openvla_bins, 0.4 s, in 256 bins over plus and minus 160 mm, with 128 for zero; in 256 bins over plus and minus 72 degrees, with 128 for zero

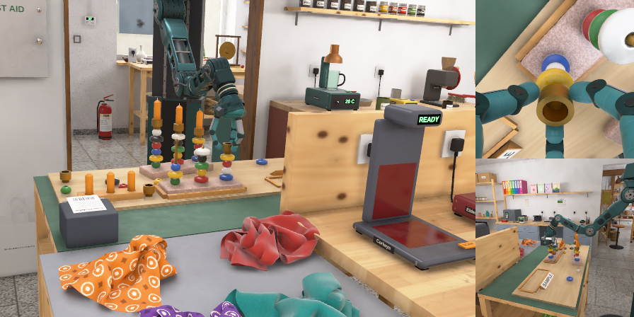R -30 -40 1604, -6 97 25, -65 -23 72, 34, tips 0 -26 152, 22 13 153, -22 13 153. Base. Camera 525, 6 -96 -26

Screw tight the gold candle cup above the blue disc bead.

127 128 128 132 61 111 62 128 128 128 129 129 128 127 129 128 128 128 128
